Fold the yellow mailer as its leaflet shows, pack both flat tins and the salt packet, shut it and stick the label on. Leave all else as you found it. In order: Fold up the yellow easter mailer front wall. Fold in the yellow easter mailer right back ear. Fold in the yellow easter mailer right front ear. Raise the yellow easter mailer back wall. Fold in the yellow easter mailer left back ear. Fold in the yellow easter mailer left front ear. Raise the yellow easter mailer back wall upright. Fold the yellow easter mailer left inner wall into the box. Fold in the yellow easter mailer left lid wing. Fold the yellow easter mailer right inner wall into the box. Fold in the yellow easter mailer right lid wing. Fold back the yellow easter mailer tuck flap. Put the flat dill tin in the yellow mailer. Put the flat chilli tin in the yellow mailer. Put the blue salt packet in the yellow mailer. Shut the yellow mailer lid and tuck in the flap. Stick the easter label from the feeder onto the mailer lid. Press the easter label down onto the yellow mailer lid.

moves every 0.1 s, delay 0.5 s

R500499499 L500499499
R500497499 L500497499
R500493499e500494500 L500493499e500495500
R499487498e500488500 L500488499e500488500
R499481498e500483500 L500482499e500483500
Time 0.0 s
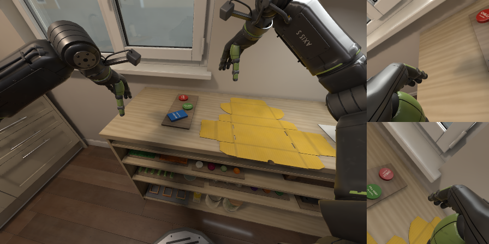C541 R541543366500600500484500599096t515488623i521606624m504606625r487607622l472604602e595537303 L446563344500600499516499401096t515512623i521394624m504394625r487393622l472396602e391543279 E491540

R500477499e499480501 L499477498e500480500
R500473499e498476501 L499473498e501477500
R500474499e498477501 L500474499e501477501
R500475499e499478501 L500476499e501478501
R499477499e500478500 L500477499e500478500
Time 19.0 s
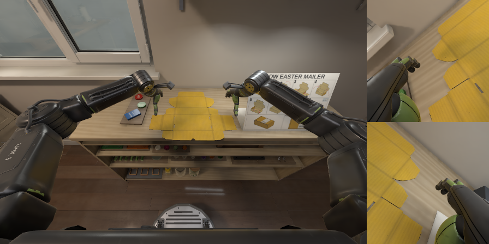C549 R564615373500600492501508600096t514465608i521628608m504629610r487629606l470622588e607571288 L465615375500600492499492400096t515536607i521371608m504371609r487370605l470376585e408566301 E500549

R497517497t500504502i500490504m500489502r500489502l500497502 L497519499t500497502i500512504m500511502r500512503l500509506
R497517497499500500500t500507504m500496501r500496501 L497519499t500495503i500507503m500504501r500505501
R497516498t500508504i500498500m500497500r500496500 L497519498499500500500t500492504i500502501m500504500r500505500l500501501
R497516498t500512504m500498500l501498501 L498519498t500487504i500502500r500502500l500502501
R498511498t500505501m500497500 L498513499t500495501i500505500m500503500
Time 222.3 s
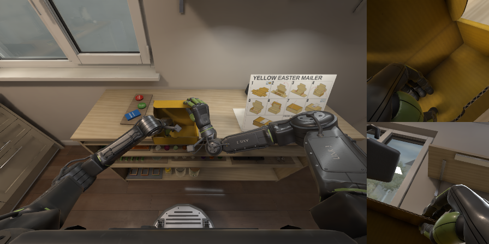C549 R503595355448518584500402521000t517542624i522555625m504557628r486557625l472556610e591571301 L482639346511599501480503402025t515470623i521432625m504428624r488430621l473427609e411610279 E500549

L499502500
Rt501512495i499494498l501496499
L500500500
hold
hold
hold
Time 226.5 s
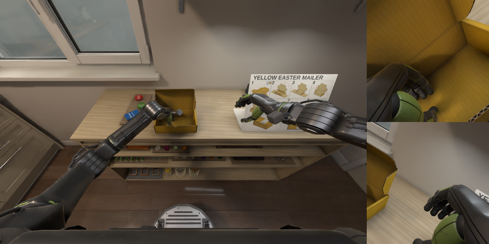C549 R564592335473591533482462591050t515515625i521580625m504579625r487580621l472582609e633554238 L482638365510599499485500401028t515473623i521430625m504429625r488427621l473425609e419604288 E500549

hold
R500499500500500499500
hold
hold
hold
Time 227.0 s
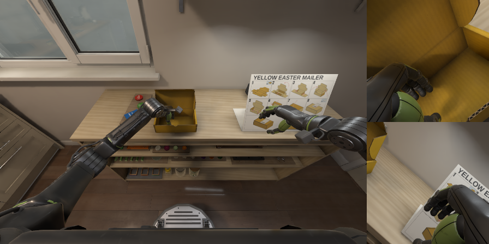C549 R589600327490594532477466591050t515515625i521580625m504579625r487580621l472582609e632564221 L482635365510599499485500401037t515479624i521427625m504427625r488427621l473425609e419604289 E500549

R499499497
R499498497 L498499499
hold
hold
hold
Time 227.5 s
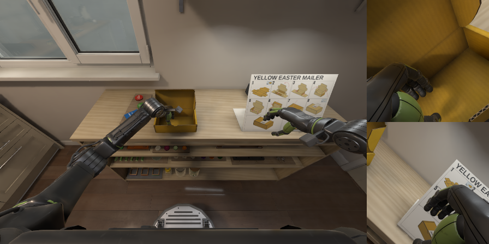C549 R590600327491594532477467591050t515515625i521580625m504579625r487580621l472582609e632563220 L482635365510599499485500401037t515479624i521427625m504427625r488427621l473425609e419604289 E500549

L498478495500498500500t500512500i500488500m500488500r500488500l500487500
L496457491501497500500t500521500i500480500m500480500r500481500l499480498
L495450483501498500500m500483500r500482500
L493457476m500489500r500489500
L483469471502502500500
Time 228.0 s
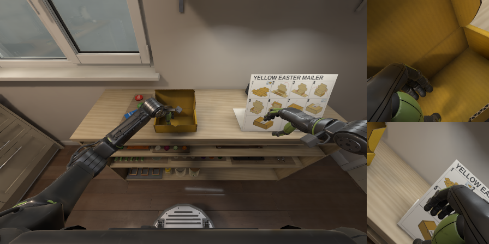C549 R590600327491594532477467591050t515515625i521580625m504579625r487580621l472582609e632564220 L481635365510599499485500401037t515479624i521427625m504427625r488427621l473425609e419604289 E500549

L473479470504505499500i500499500
L462488471505509499500e454497471
L457493475506512499500
L463498486504513500500
R499499499 L473502498501514502500
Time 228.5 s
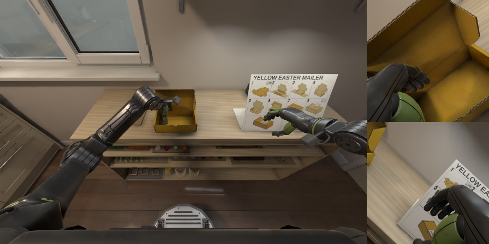C549 R590600327491594532477467591050t515515625i521580625m504579625r487580621l472582609e632564220 L479615357511599500488502401077t515499624i521408625m504408626r488407622l472406607e415600291 E500549

L478504504499515504500
L478504505499515504500
L477503505499514503500
L478502504500513503500
L486501501500508502500
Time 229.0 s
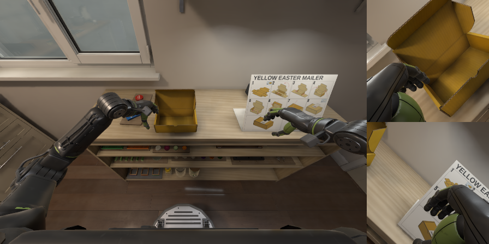C549 R590600327491594532477467591050t515515625i521580625m504579625r487580621l472582609e632564221 L460611347512599506467510406078t515500624i521407625m504407626r488406622l472405607e393596276 E500549

hold
L500499499500501500500
hold
hold
Ll501502501
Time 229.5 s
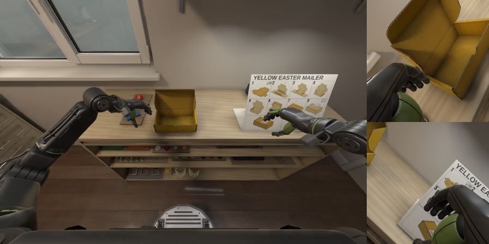C549 R590600327491594532477467591050t515515625i521580625m504579625r487580621l472582609e632564220 L449613349507600503446507416078t515500624i521407625m504406626r488406622l472405607e387592272 E500549

L499500499t500501500i500498500r500501500
Lt500505500i501494500m501496500r500517498l501509503
Lt500509500i502491500m502491500r501545480l503532500
Lt501510499i502490499m502489500r502549459l507553478
Lt501507499m502491500r502534450l506546455
Li501497499r502513467l503522456
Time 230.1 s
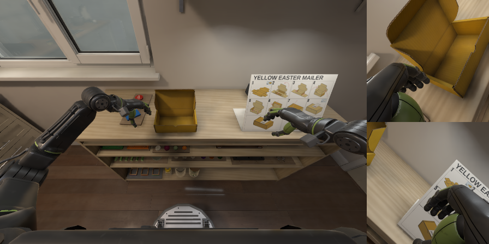C549 R590600327491594532477467591050t515515625i521580625m504579625r487580621l472582609e632564220 L449613349507600503445506417078t515500624i521407625m504406626r488406622l472405607e387591272 E500549

Lr501502484l500502475
Lr500500495l499497491
Lr500499496l500500495 B501500500
Lr500500498l500500498 B508503500
Ll500500498 B521509500
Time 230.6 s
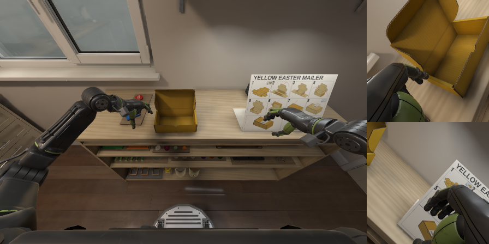C549 R590600327491594532477467591050t515515625i521580625m504579625r487580621l472582609e632564220 L449613349507600503445506417096t515511623i523395624m506395626r490459577l480463578e387591272 E500549

Lr500500499 B535514500
B543517500
B544517500
Ll501500500 B539515500
B527511500
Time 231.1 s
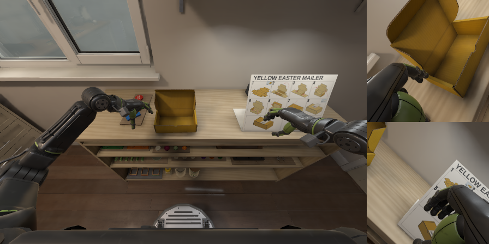C549 R589600327491594533477466591050t515515625i521580625m504579625r487580621l472582609e631564224 L449613350507600503445507417096t515512623i524394624m506394626r490460567l479461561e385592276 E500549

B512505500
hold
hold
hold
hold
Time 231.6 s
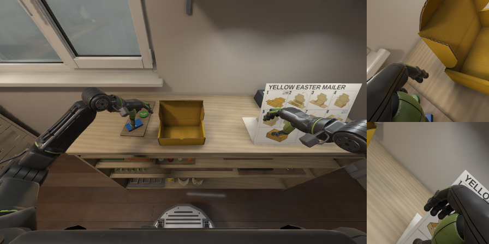C549 R590600326492595531477467592050t515515625i521580625m504579625r487580621l472582609e633564218 L450614348508600502445506417096t515512623i524394624m506394626r490460566l479461560e387591271 E500549

hold
hold
hold
hold
hold
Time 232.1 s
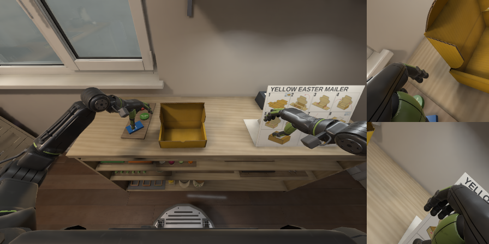C549 R590600327491594533477466591050t515515625i521580625m504579625r487580621l472582609e632564221 L449613349507600503445507417096t515512623i524394624m506394626r490460566l479461560e386591273 E500549

L490501515500506502500t500496501i500506501m500504499
L480503532499512503500t500489501i500509501m500512499
L476503539499515503500m500511500
L477503538499515503500t499494500i500506500m500506500
L477503537500514504500i500502500
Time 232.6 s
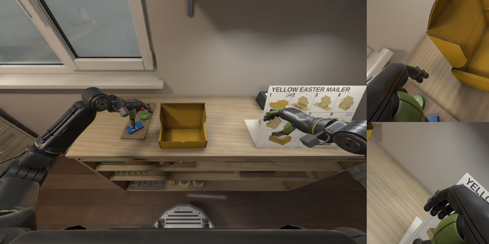C549 R590600327491594532477467591050t515515625i521580625m504579625r487580621l472582609e632564220 L449613349507600503445506417096t515512623i524394624m506394626r490460566l479461560e387591272 E500549

L478503534500513504500t500493501i500505501m500504500r500500499l500500499
L486501520500509502500t500498500i500502500m500502500r499500500
L494499506
Lr500500501
hold
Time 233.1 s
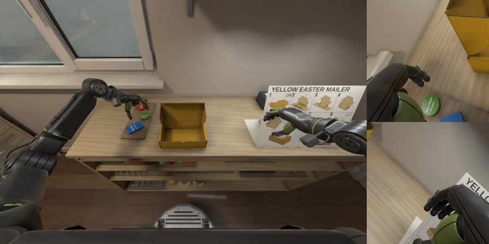C549 R590600327491594532477467591050t515515625i521580625m504579625r487580621l472582609e632564220 L439615366503600500427502431082t515501624i524405625m506405625r490460566l479461560e395586285 E500549

L499500499
Ll500500501
L500500500
L499500500
hold
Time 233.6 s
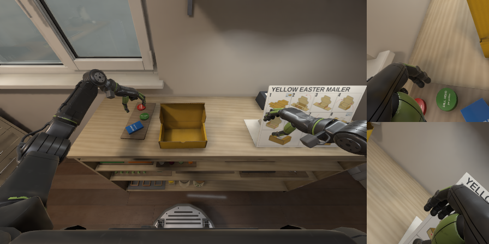C549 R590600326491594532477467591050t515515625i521580625m504579625r487580621l472582609e632564220 L434616373500600499420500439077t515499624i524407625m506407625r490460566l479461559e399584290 E500549

hold
L500499499
hold
L504507501501502500500
L511522505501507500500
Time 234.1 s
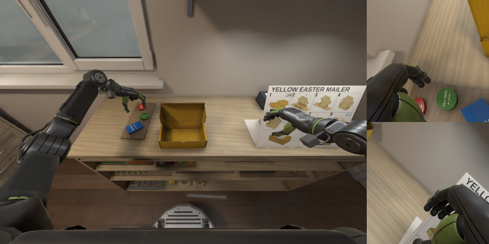C549 R590600326491594532477467591050t515515625i521580625m504579625r487580621l472582609e632564220 L434616374500600500421500439077t515500624i524407625m506407625r490460566l479461560e399584290 E500549

L515531507500509500500
L514531506500508500500
L509528503500505500500
L504525501
L500518500501501500500
L498512499
L499507499
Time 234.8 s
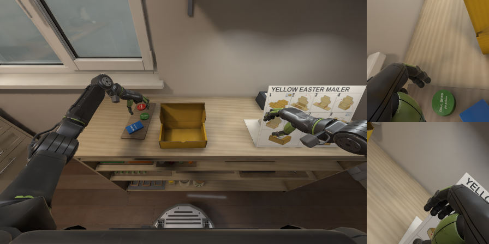C549 R590600327491594532477467591050t515515625i521580625m504579625r487580621l472582609e632564220 L439626376500600500415500447077t515500624i524407625m506407625r490460566l479461560e406587293 E500549

hold
hold
L499499499t500487500i500512500m500512500
L499498498
L499497498t500487500i500512500m500512500
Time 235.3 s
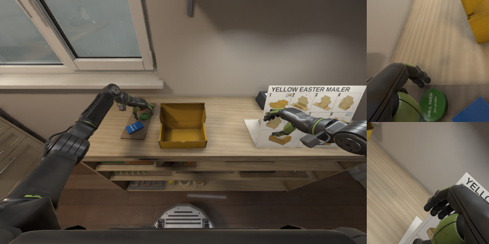C549 R590600326491594532477467591050t515515625i521580625m504579625r487580621l472582609e632564220 L441637377500600501413500450077t515500624i524407625m506407625r490460566l479461560e409590294 E500549

Lt500489500i500512500m500512500
Lt501500500i500501500m500501500
Lt500496500i500501500m500502500r500500498l500500499
Lt501490499i499501500m500502499r500500497l501500497
L499497500t500488499i499504499m500504499
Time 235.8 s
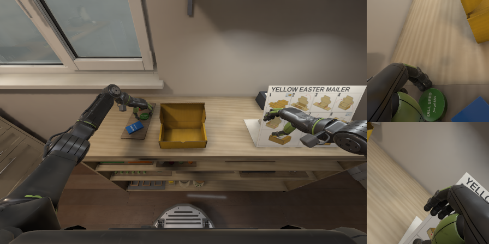C549 R590600327491594532477467591050t515515625i521580625m504579625r487580621l472582609e632564220 L441636377500600500413500450055t515488624i524419625m506419625r490460566l479461560e409590293 E500549

L499486500t500488499i499507499m500507499r500500497
L500472499i500508499r500500497l501500497
L500459498
L499456498r500500497
L499470499i499505500r500500497l500500498
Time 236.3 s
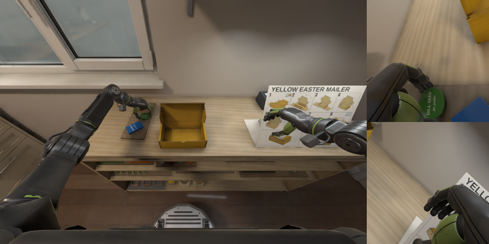C549 R590600326491594532477467591050t515515625i521580625m504579625r487580621l472582609e632564220 L440636377500600500413500450049t515485624i523421626m506421625r490460564l479461558e409589293 E500549

L499489499
Lt501488498r500499497l500500498
hold
hold
Li500506499r499499499l500499499
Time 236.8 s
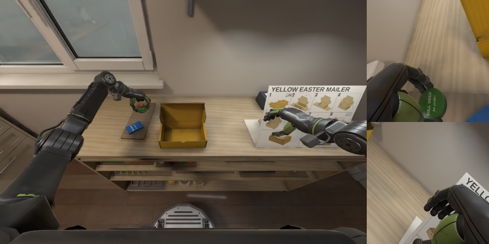C549 R590600326491594532477467591050t515515625i521580625m504579625r487580621l472582609e632564220 L441619377500600501413500450048t515486625i524423625m506422625r490460560l479461554e406583295 E500549

L499498498
L499497498
Lr500499499l500499499
hold
hold
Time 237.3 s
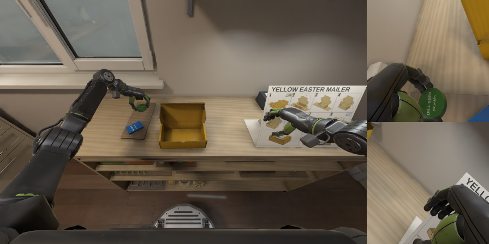C549 R590600326491594532477467591050t515515625i521580625m504579625r487580621l472582609e632564220 L441619377500600500413500450048t515486624i524422626m506422626r490459557l479460552e406583295 E500549

L499494478
L499489456e465511469
L498487445
L499487445
L500487446
L500487447499500500500
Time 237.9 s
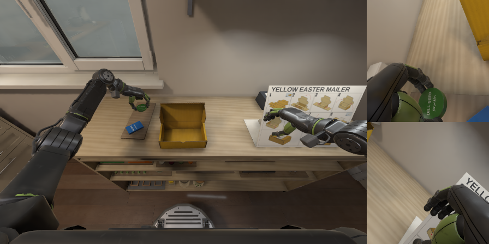C549 R590600326491594532477467591050t515515625i521580625m504579625r487580621l472582609e632564220 L441618376500600500413500450048t515486624i524423625m506422626r490458556l478459551e403585292 E500549

L500487448
L502488449499499500500
L511492456500496499500
L523496466501493498500
L536501478502489497500
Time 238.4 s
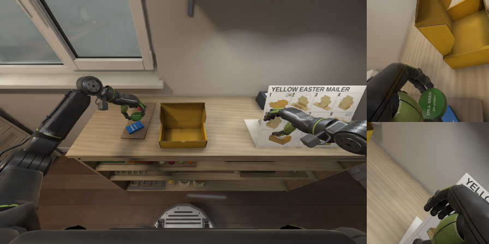C549 R590600327491594532477467591050t515515625i521580625m504579625r487580621l472582609e632564220 L441612351500600501413501450048t515486624i524423625m506422626r490458556l478459551e388587277 E500549

L546505488503485497500
L551507492503483496500
L552506493503483496500
L552506496503483496500
L551506499504483496500
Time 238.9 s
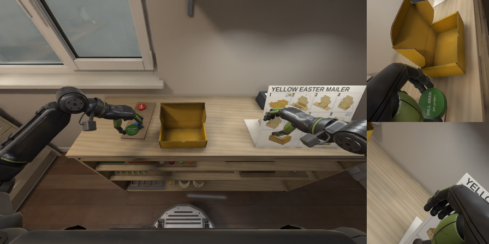C549 R590600327491594532477467591050t515515625i521580625m504579625r487580621l472582609e632564221 L447607327501600502418502443048t515486624i524423625m506422626r490458556l478459551e378585263 E500549

L550506497504483497500
L549505493504484497500
L547505495503487497500
L544505501502492498500
L539504517500500499500
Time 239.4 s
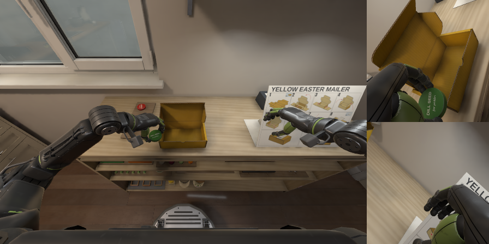C549 R590600327491594532477467591050t515515625i521580625m504579625r487580621l472582609e632564220 L475611323505599509439510421048t515486624i524423625m506422626r490458556l478459551e396600276 E500549

L533505532498506501500
L521514538495506503500
L509524535493503503500
L501529523493501502500
L498529510496500502500
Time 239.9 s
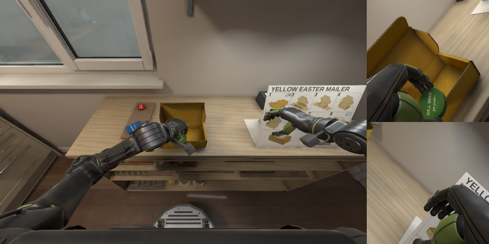C549 R590600327491594532477467591050t515515625i521580625m504579625r487580621l472582609e632564220 L501615323506599515458516411048t515486624i524423625m506422626r490458556l478459551e423609286 E500549

L497530503497500502500
L498529502497500501500
L499523502498500501500
L499516501
L499507500500500500500
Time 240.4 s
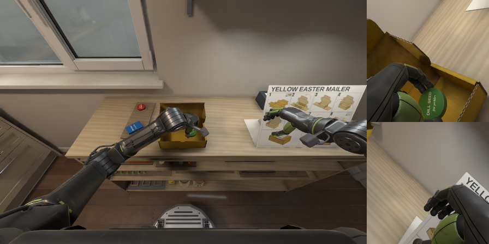C549 R589600327491594532477467591050t515515625i521580625m504579625r487580621l472582609e632564220 L509626338502600504452504413048t515486624i524423625m506422626r490458556l478459551e429608289 E500549

L498501499
hold
hold
Lt501494500i499503500m500503499
Lt499500500i500501500m500501500
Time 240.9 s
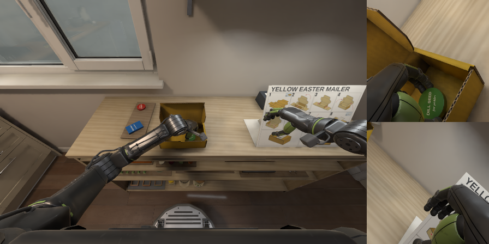C549 R589600327491594532477467591050t515515625i521580625m504579625r487580621l472582609e632564220 L509638339500600500452500413048t515486624i524423625m506422625r490458556l478459551e430610287 E500549

Lt500502500i500498500m500498500
Lt500503500i500496500m500496500
Li500497500m500497500
hold
Lt500502500m500499500
Lt500503500
L499493498501500500500
L499481497502500499500m500499500e497493505
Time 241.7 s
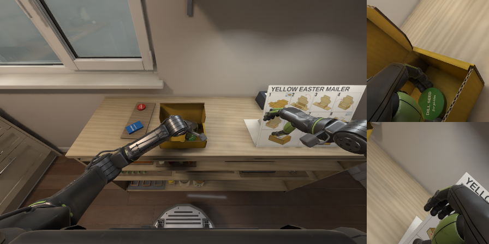C549 R589600327491594532477467591050t515515625i521580625m504579625r487580621l472582609e632564220 L509638339500600500452500413054t515488624i524419626m506419625r490458556l478459551e430610287 E500549

L498471497503500498500t501500500i500499500r500501502l500501502
L498468497503500498500t500499500r500502506l500502505
L499468493504500498500t500498500l500501504
L499468487505500497500
L494472478505499497500r500500502l501500502
L487478469506497497500r500500502
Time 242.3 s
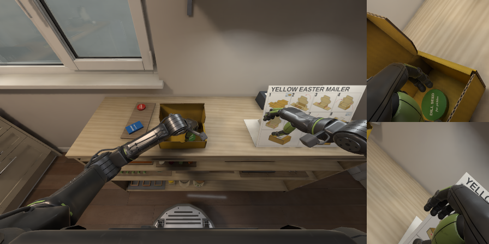C549 R589600327491594532477467591050t515515625i521580625m504579625r487580621l472582609e632564220 L509632339501600503452503413057t515490624i524419626m506418625r490458556l478459551e429608288 E500549

L479485464505495497500r500500502
L471491462504493498500r500500502l500500502
L463496475501490499500r500500502
L455499498498489500500r500500502l500500502e470497488
L449501514496488501500i499500500e466491490
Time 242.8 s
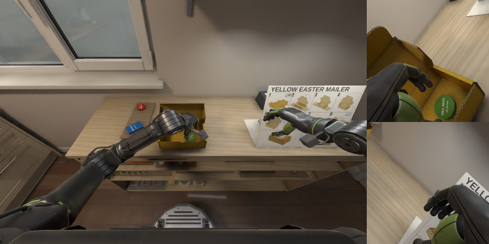C549 R589600327491594532477467591050t515515625i521580625m504579625r487580621l472582609e632564220 L507617330506599512454513412056t515489624i524418626m506417625r490460563l479461556e426608288 E500549

L447501518496488501500e466489488
L447500515496488501500
L448500513496488501500
L454500520496490501500
L464500534497492501500
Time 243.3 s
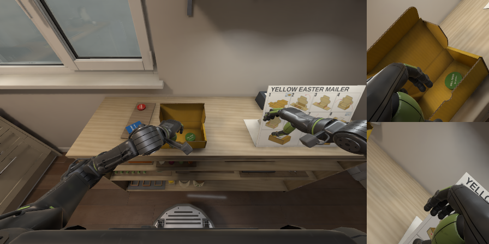C549 R589600327491594532477467591050t515515625i521580625m504579625r487580621l472582609e632564221 L486615324505599514470515406056t515489624i524418626m506417625r490460566l479461559e411609280 E500549

L472499545498493501500
L474499549499494500500
L474500549499494500500
L474500548499494500500
L475499547499495500500
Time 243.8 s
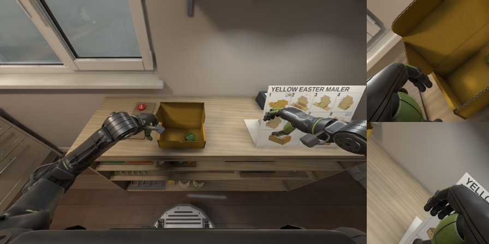C549 R590600327491594532477467591050t515515625i521580625m504579625r487580621l472582609e632564221 L462615335502600507489508401056t515489624i523418625m506417625r490460566l479461559e398603274 E500549

L474498548499494501500
L475499548499494501500
L475500548499494500500
L475500548499494500500
L475499549499494501500
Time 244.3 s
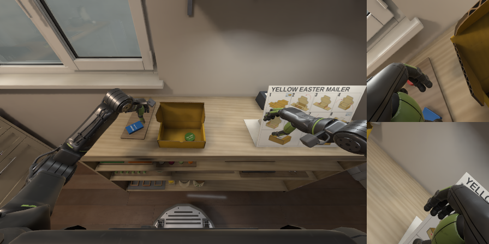C549 R590600327491594532477467591050t515515625i521580625m504579625r487580621l472582609e632564220 L448616361501600504500504400056t515489624i523418625m506417625r490460566l479461559e400598282 E500549

L481499537499496501500
L491499517
L497499503
hold
hold
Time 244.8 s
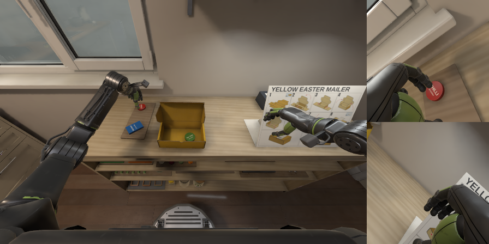C549 R590600327491594532477467591050t515515625i521580625m504579625r487580621l472582609e632564220 L434616388500600500512500401056t515489624i523418625m506417625r490460566l479461559e410589295 E500549

L499515507t500511500i500489500m500489500
L498530514501500500500
L498534515
L498530511
L499526505
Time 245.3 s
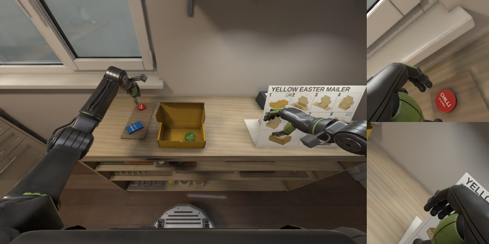C549 R590600326491594532477467591050t515515625i521580625m504579625r487580621l472582609e632564220 L432616392500600500513500401056t515489624i523418625m506417625r490460566l479461559e412586297 E500549

L499522500
L499516499
L499510499
L500504499
hold
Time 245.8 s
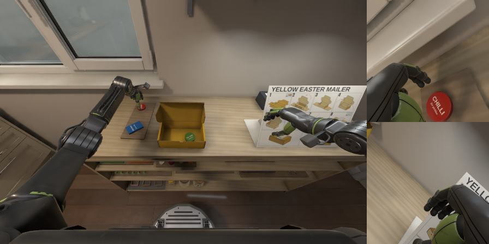C549 R590600326491594532477467591050t515515625i521580625m504579625r487580621l472582609e632564219 L431632398500600500513500401077t515500624i523407626m507407625r490460566l479461559e419588299 E500549

hold
hold
hold
L499499499t500486500i500511500m500512500
L499498499
Lt500487500i500511500m500512500
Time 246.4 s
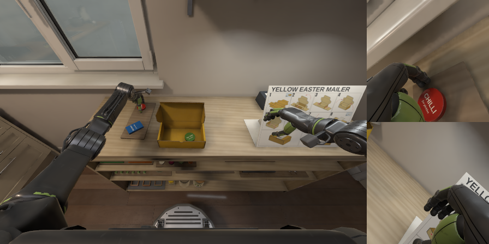C549 R590600326491594532477467591050t515515625i521580625m504579625r487580621l472582609e632564220 L431637399500600501513501401078t515500624i523407626m507407625r490460566l479461559e420590299 E500549

Lt500489500i500511500m500512500
Lt500499500i500501500m500501500
Lt500495500i500501500m500502500r500500499l500500499
Lt501489499i500501499m500503499r500500497l501500497
L499497499i500504499
L499485499t501488498i500506499m500507498r500500497e495493501
L499471499t500489499i499507500m500508499r500500497l500500498
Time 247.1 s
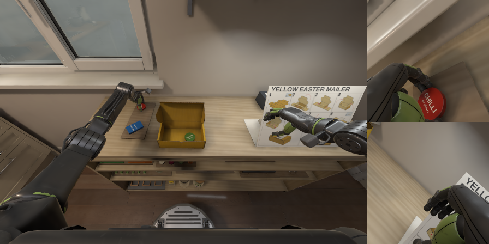C549 R590600326491594532477467591050t515515625i521580625m504579625r487580621l472582609e632564220 L431636399500600500513500401050t515487624i523422626m507421626r490460566l479461559e420589299 E500549

L499458497l500500498
L501453493r500500497l500500498
L506464478501502500500i500505499r500500497l501499498
L511481461502505500500
L514491450502506499500r500499497l500499498
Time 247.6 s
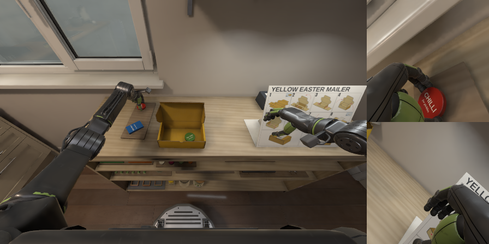C549 R590600326491594532477467591050t515515625i521580625m504579625r487580621l472582609e632564219 L431632399500600501513501401049t515484624i524421625m507420625r490460563l479461556e418587299 E500549

L515491448501506499500
L516491448501507499500e475511475
L517491448501507500500t501487498r499499499l500499499
L517492448501506500500
L517491448501506499500
